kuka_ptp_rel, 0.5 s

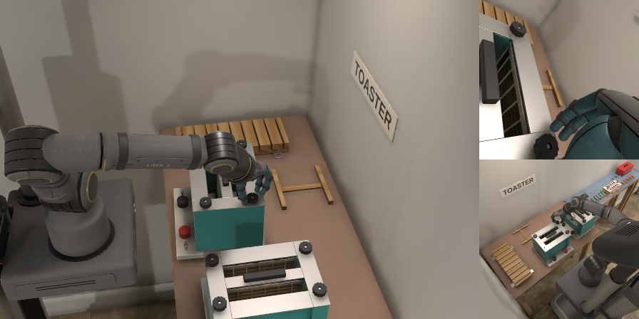R joints -76 -36 -81 114 -12 46 -43, 440 -63 175, 0 0 -100, 80 61 0, 33, tips 13 17 104, 18 62 105, 3 62 105. Torso joints 531. Base. Camera 272 -900 1009, 13 75 -65, 99 -16 0

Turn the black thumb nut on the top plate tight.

PTP_REL {A1 -24.63, A2 -15.90, A3 -6.48, A4 -24.00, A5 -7.23, A6 35.71, A7 -34.81}
GRIP(32.4)
